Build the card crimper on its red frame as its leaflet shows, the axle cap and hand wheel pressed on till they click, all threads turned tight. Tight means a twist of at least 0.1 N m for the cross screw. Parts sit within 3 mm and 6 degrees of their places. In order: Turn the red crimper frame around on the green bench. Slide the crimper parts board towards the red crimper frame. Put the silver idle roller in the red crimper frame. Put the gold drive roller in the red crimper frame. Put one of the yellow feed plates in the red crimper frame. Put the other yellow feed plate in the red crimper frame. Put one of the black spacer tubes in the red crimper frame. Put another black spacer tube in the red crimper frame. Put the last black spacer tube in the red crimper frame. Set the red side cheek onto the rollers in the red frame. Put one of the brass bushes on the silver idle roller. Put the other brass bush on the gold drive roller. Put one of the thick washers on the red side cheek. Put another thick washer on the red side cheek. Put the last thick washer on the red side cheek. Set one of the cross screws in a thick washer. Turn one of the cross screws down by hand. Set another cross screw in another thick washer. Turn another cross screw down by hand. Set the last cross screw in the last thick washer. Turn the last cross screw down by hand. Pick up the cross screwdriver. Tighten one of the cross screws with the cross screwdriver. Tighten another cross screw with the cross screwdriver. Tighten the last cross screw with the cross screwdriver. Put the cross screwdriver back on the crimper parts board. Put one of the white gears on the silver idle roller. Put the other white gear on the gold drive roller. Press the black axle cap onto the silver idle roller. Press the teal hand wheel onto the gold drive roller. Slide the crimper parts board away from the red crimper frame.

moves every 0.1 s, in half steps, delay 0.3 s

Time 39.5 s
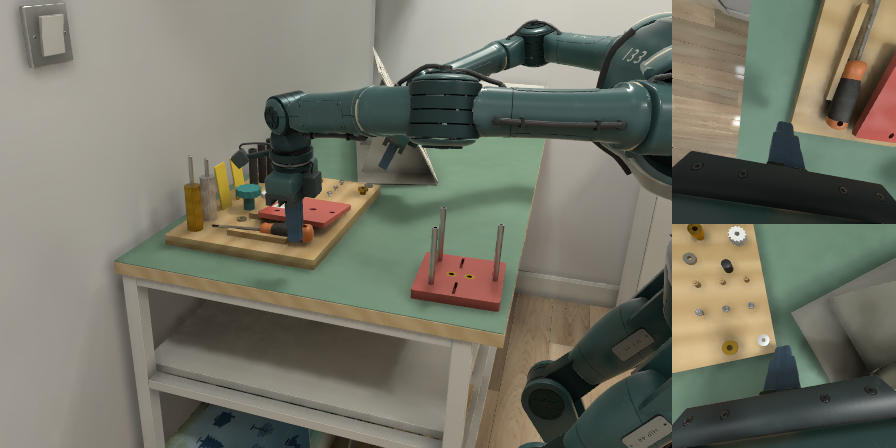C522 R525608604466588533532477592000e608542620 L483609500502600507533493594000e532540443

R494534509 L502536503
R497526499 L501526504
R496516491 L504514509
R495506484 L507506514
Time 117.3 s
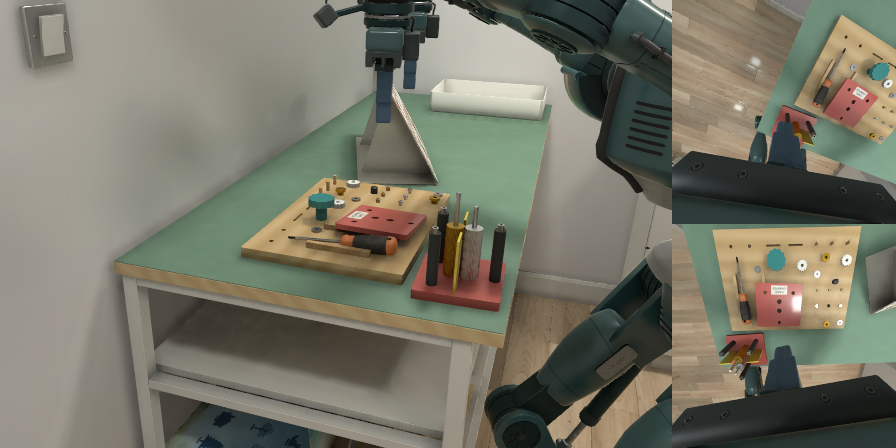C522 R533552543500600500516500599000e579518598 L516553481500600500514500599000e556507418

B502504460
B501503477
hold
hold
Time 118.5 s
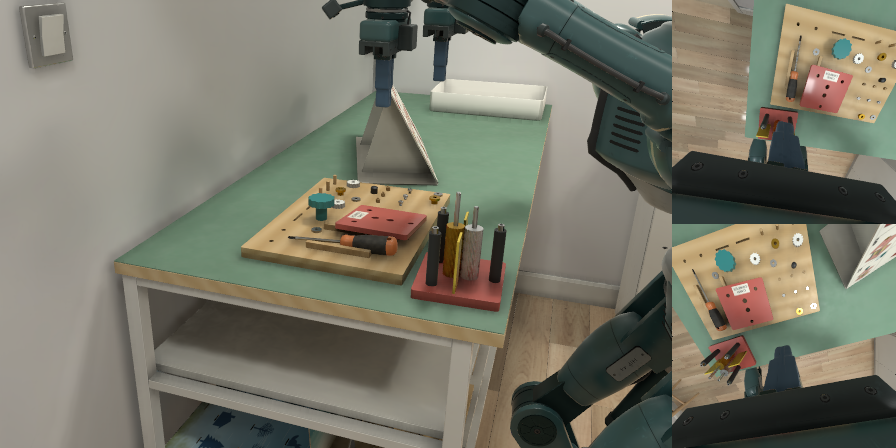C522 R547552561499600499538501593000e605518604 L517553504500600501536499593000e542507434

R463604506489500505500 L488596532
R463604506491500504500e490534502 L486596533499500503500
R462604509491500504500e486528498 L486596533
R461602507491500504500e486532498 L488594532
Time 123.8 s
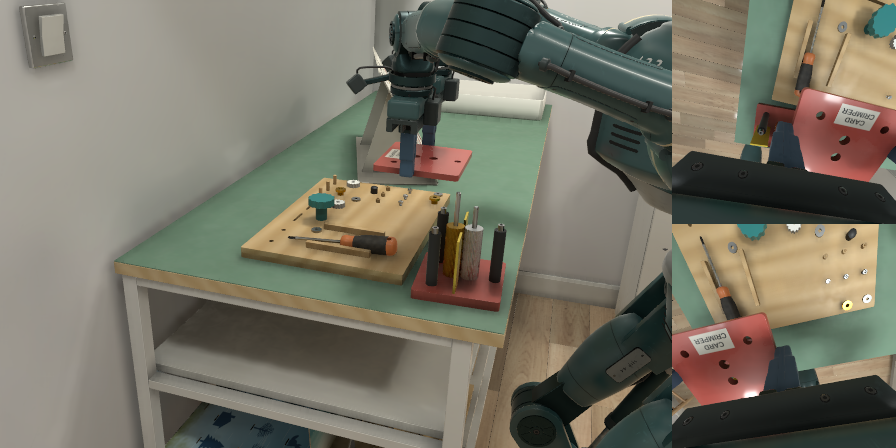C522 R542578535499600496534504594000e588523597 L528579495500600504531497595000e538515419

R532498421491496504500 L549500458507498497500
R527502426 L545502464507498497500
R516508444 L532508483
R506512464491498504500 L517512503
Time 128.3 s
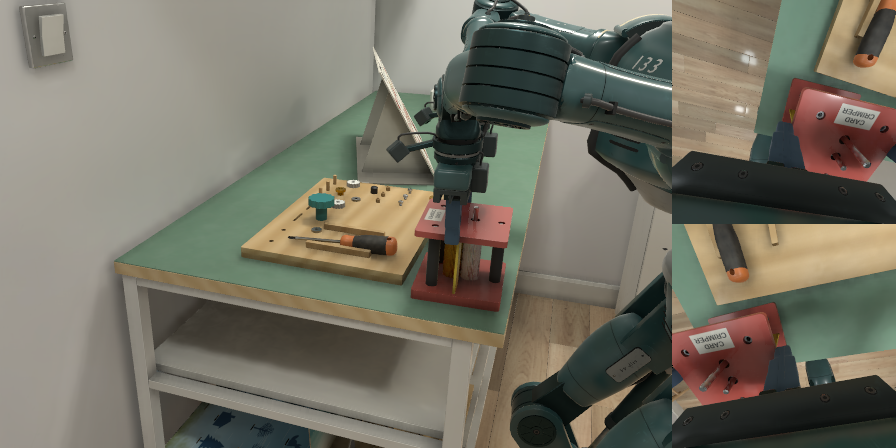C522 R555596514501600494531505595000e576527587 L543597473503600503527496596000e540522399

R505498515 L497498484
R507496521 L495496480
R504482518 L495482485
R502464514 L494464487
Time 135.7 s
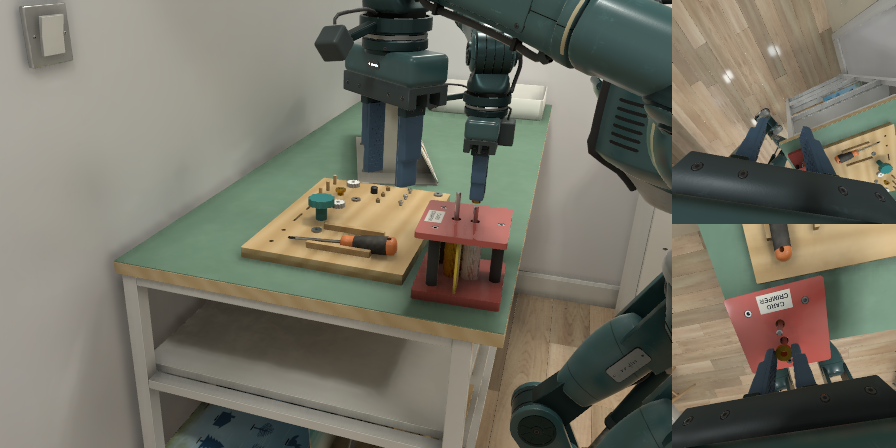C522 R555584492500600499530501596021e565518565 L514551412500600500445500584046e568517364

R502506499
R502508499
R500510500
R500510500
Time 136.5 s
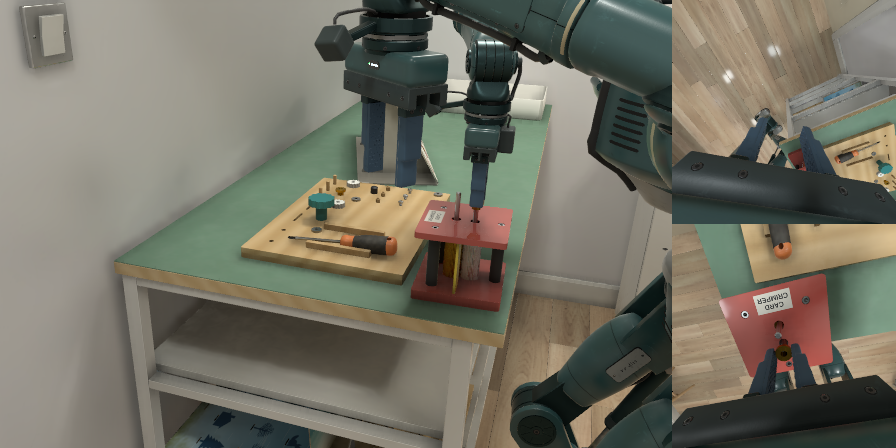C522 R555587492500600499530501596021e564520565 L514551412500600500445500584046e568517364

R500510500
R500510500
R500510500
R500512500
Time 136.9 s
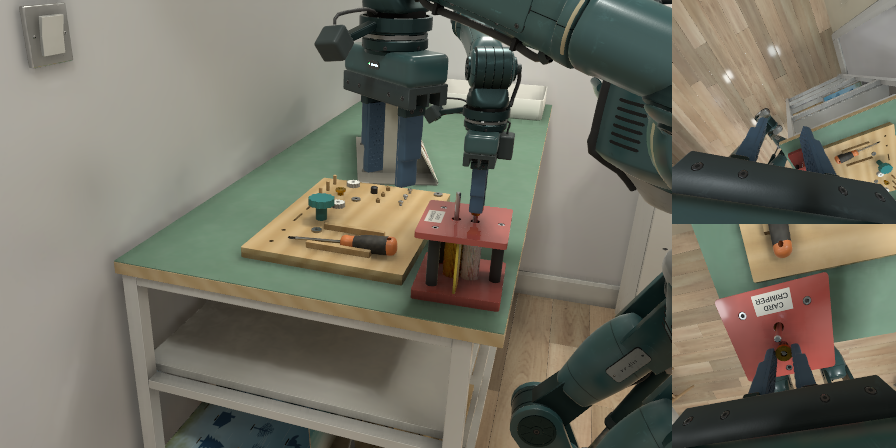C522 R555590492500600500530500596021e564521565 L514551412500600500445500584046e568517364

R500512500
R500510500
R500510500
R500510500
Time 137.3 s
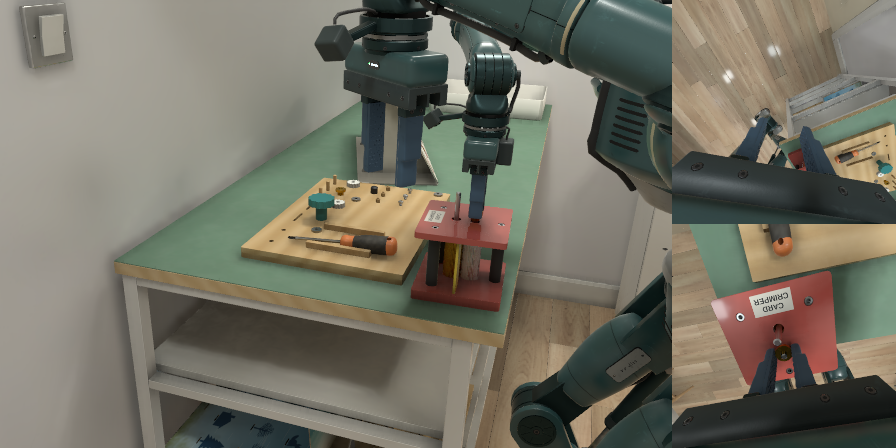C522 R555592492500600499530501596021e563522565 L514551412500600500445500584046e568517364

R500508500
hold
hold
R500500500 L500500500
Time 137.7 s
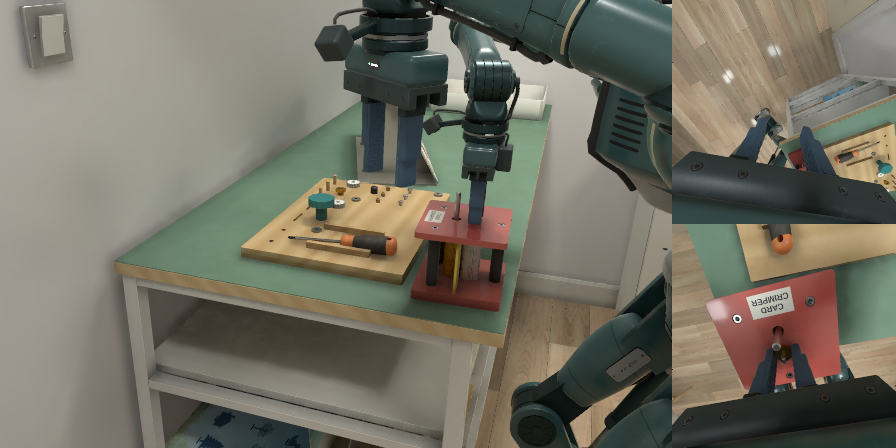C522 R555595492500600500530500595021e563523565 L514551412500600500445500584046e568517364

hold
hold
hold
R500500500500500500511
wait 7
R500490500
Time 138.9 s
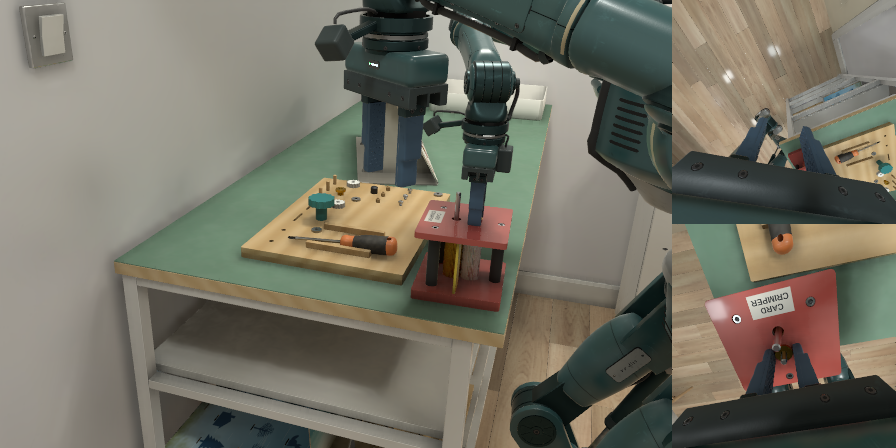C522 R555595492500600500530500596030e563523565 L514551412500600500445500584046e568517364

R500466500
R497444503
R492432512
R483440530
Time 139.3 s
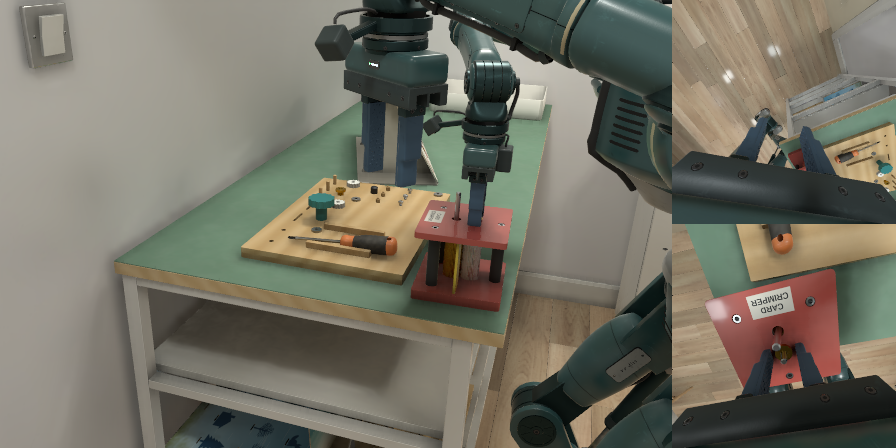C522 R555594492500600500530500596032e563523565 L514551412500600500445500584046e568517364

R467470557
R454500581
R449516590
R450522587
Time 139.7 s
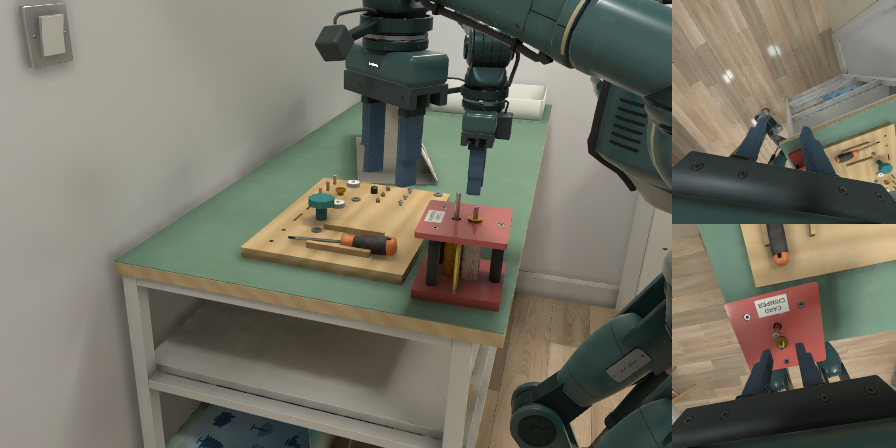C522 R553581495500600499530501596032e566517568 L514551412500600500445500584046e568517364

R450526587
R449526585
R450526587
R450526587501498502500
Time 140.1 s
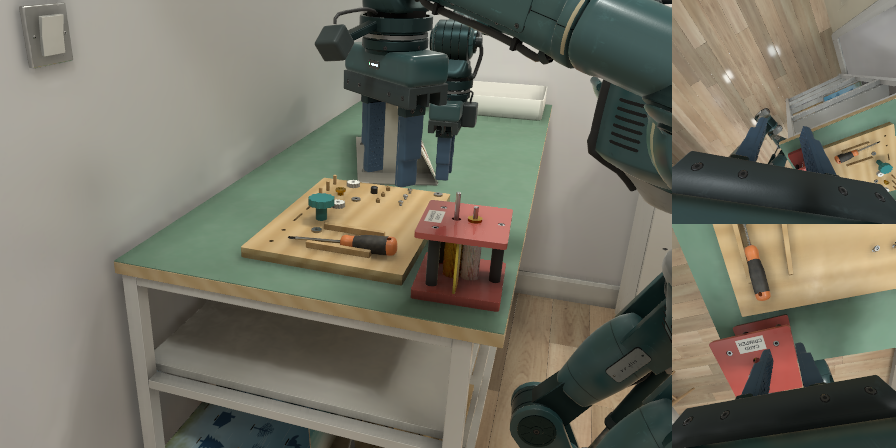C522 R543583513500600499530501596032e573522582 L514551412500600500445500584046e568517364

R452526586
R450526587e518512520
R450526587
R449526585
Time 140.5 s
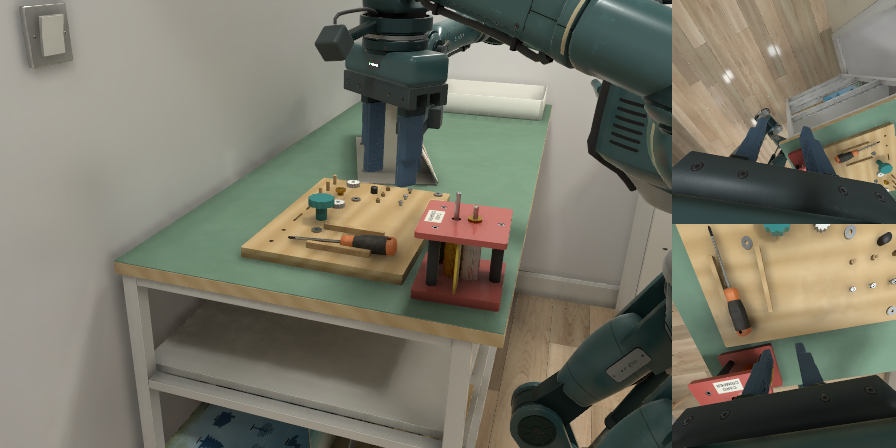C522 R532589532500600499529501596032e579527591 L514551412500600500445500584046e568517364

R451526584
R450526587
R450526587500498500500
R449526585
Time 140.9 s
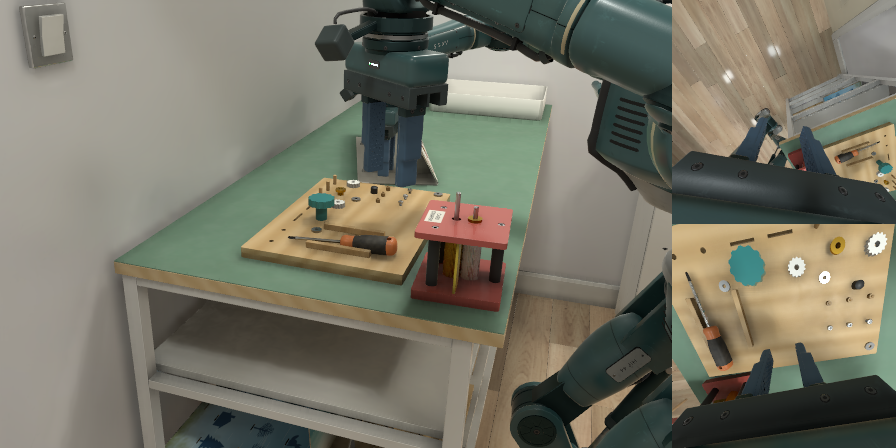C522 R521594551500600499529501596032e582531594 L514551412500600500445500584046e568517364

R449524585
R453528579
R460536567
R470538545
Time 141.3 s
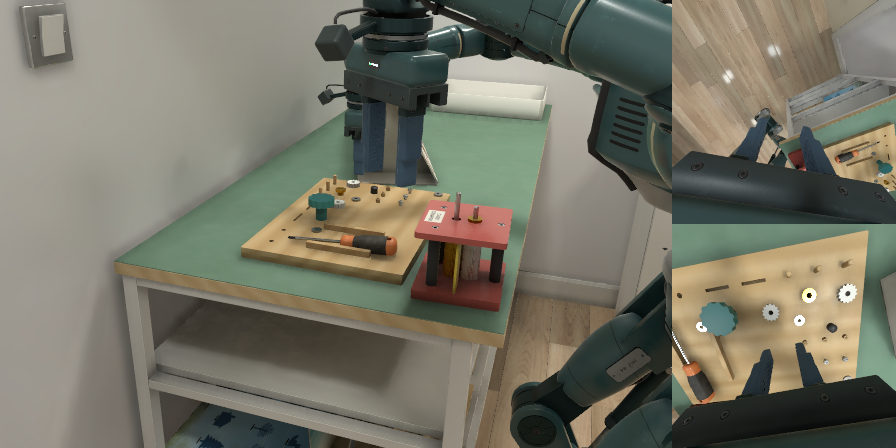C522 R511600571500600499528501596032e581535594 L514551412500600500445500584046e568517364

R483526521
R495512503
hold
hold
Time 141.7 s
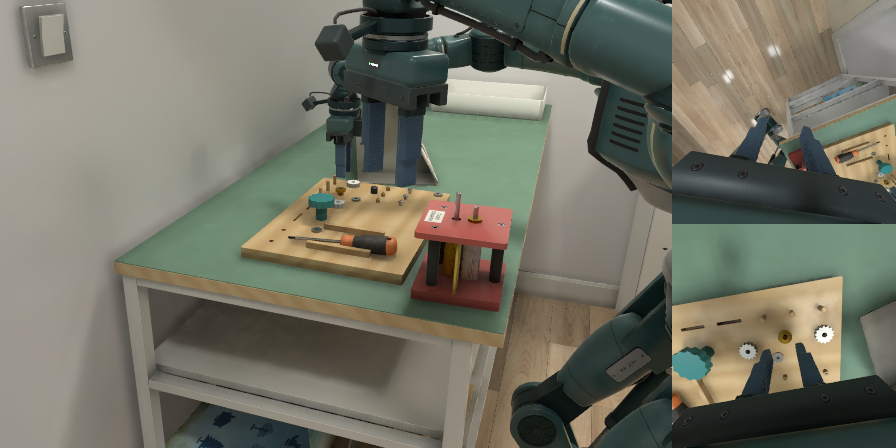C522 R503607585500600499528501596032e576541589 L514551412500600500445500584046e568517364

hold
R498524501
R498546501
R500542500
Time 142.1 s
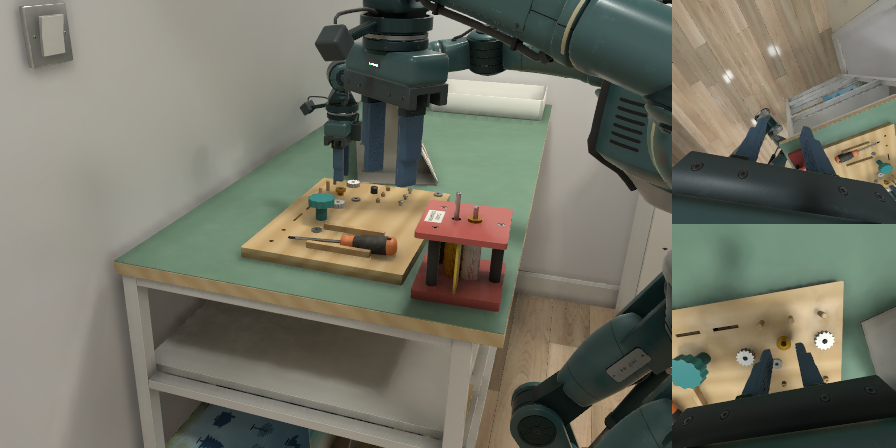C522 R502609586500600499528501596032e576542589 L514551412500600500445500584046e568517364

R500518500
R500504500
hold
R499502498500500500482
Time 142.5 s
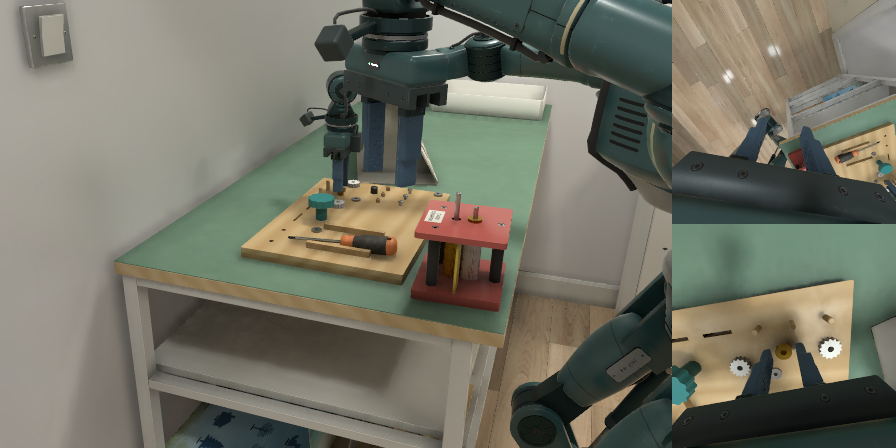C522 R502616586500600499528501596032e575545588 L514551412500600500445500584046e568517364

hold
R500500500
hold
hold
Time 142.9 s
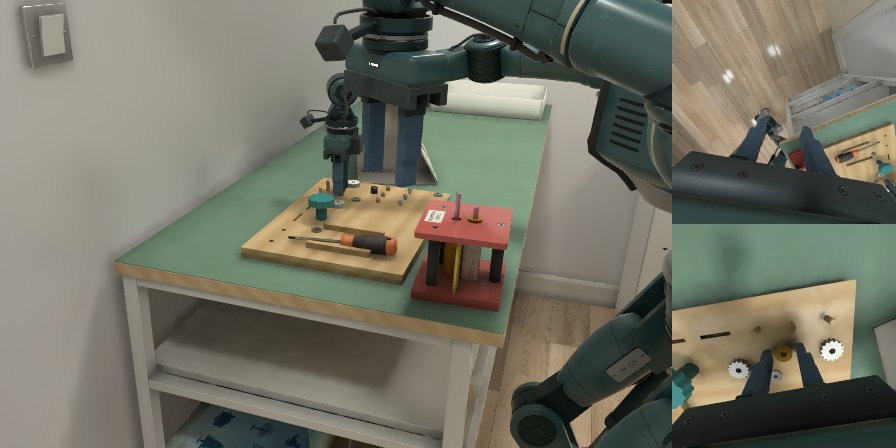C522 R502617586500600499528501596031e575546588 L514551412500600500445500584046e568517364

hold
R500498500500500500493
hold
R500500500500500500504
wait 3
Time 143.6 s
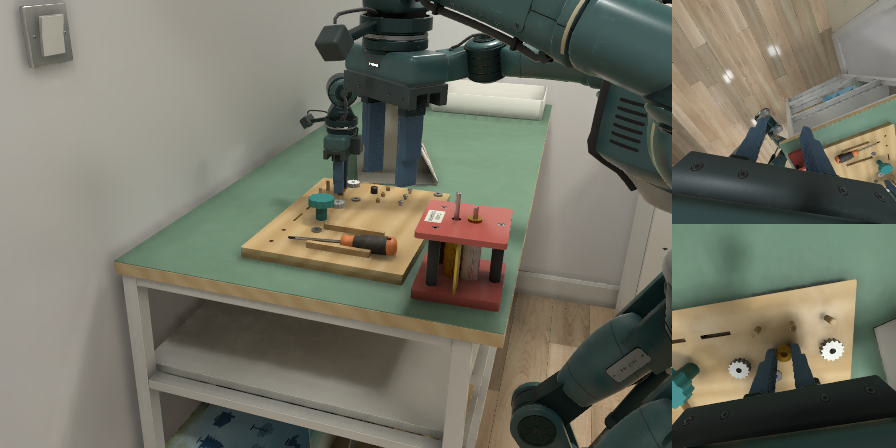C522 R502617586500600499528501596021e575545588 L514551412500600500445500584046e568517364

hold
R500492500
R503484497
R513466476
R526452451
R535452429
R543460416e518464516
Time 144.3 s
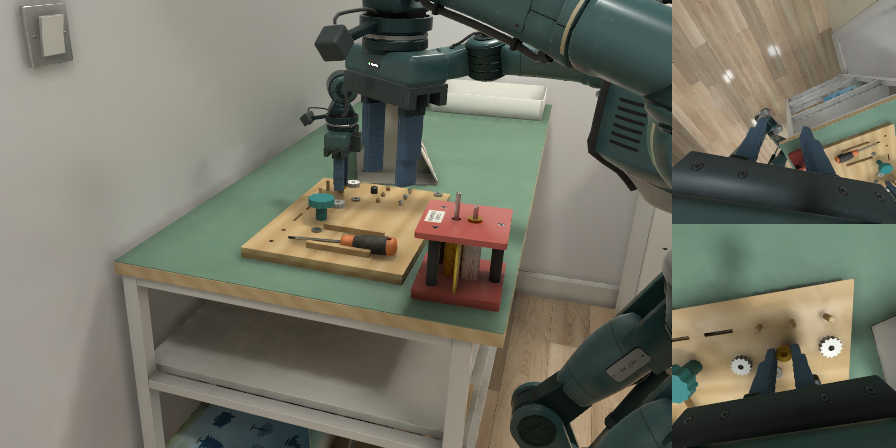C522 R502614585500600499528501596021e575545588 L514551412500600500445500584046e568517364

R547466412
R548466409
R547466410499502498500
R547464410
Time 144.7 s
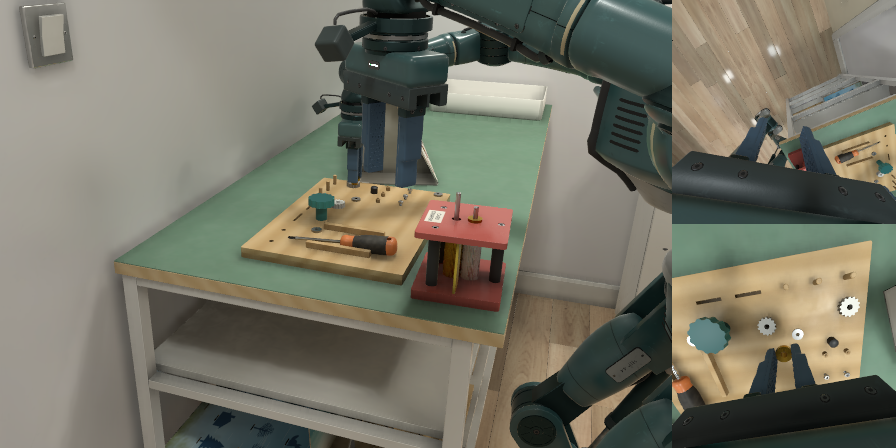C522 R510604569499600500528500596021e580538593 L514551412500600500445500584046e568517364

R546464408
R547466410
R547466410
R545466411
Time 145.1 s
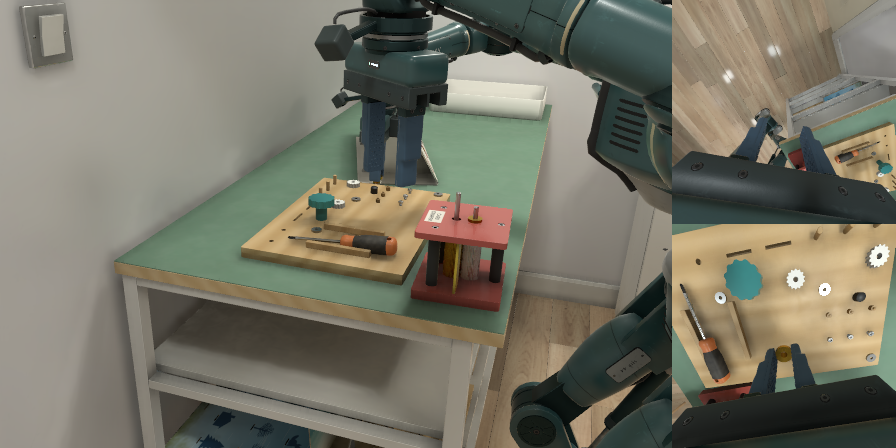C522 R520597550499600500529500596021e581532593 L514551412500600500445500584046e568517364

R545464411
R547466410
R545466411500502500500e473468455
R545466411e473466451
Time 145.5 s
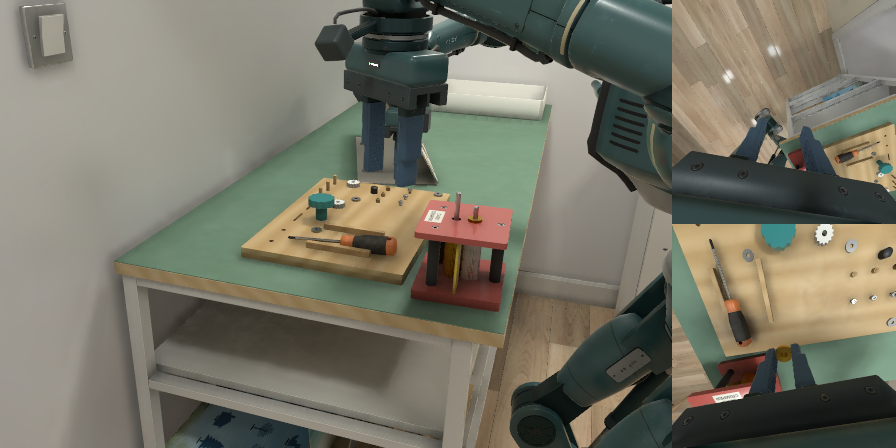C522 R530589530500600500529500596021e577528589 L514551412500600500445500584046e568517364

R547464410e472468445
R546468413
R539482422
R531498437
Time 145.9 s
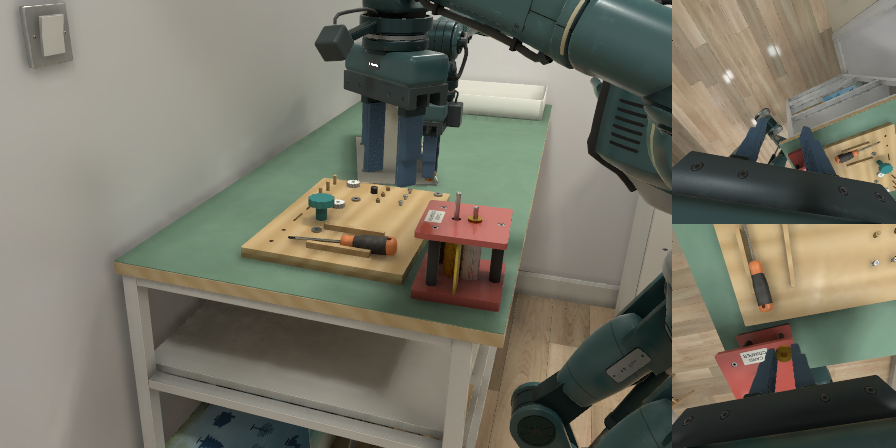C522 R540582510500600500530500596021e572521580 L514551412500600500445500584046e568517364

R516506464
R506510489
hold
hold
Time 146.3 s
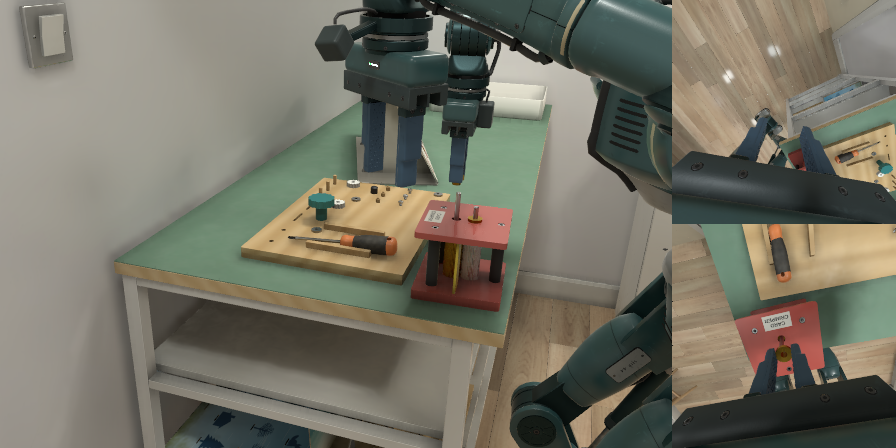C522 R548579495500600500529500596021e566517568 L514551412500600500445500584046e568517364

R500500500
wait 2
R500502500
R501504497
R501508497
R500510500
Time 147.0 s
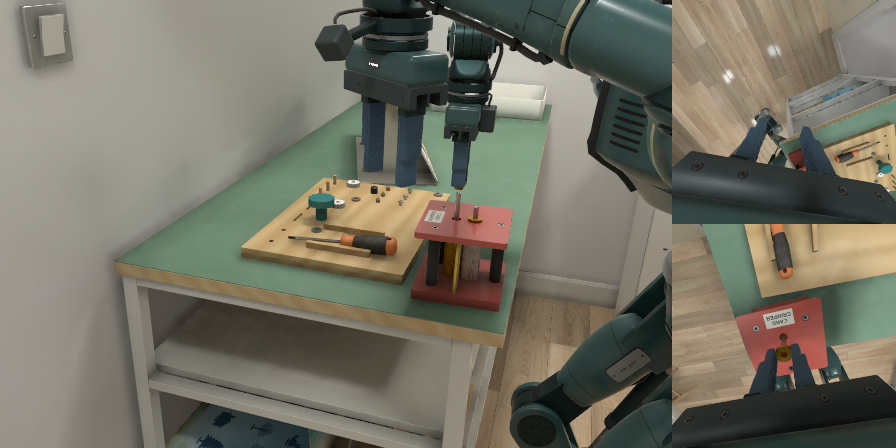C522 R548580494500600499529501596021e566518567 L514551412500600500445500584046e568517364

R501512502
R500512500
R500512500
R500510500
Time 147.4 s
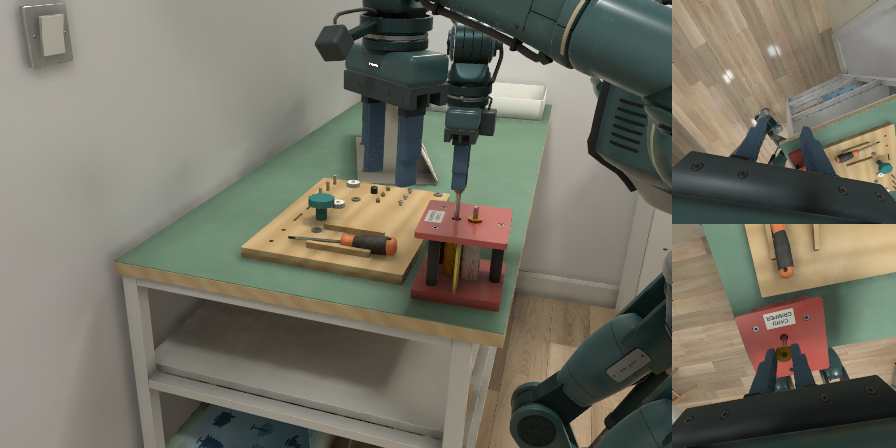C522 R548581494500600499529501596021e565518566 L514551412500600500445500584046e568517364

R500510500
R500512500
R500512500
R500510500
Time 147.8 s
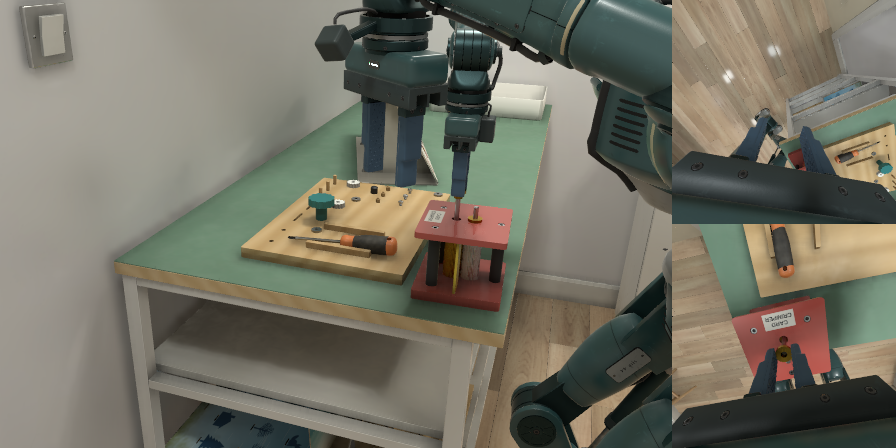C522 R548584494500600500529500596021e565520567 L514551412500600500445500584046e568517364

R500510500
R500512500
R500512500
R499510498
